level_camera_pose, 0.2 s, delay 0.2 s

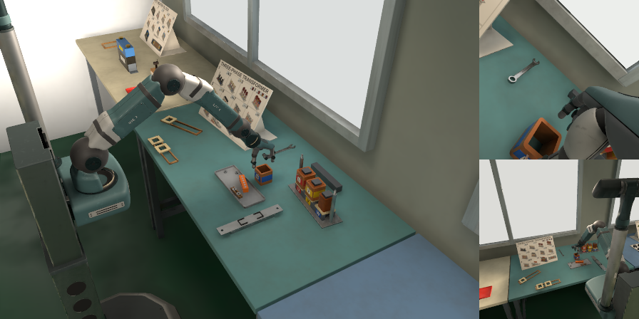R 92 1051 1427, 0 100 1, 89 0 45, 48, tips 15 4 125, 16 90 126, 7 43 74. Base. Camera 1994, 0 59 81, 100 1 0
R523763607500600501589500545048t500500500i500500500m500500500 B500500500

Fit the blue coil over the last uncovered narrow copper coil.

R523769606500600501589500545048
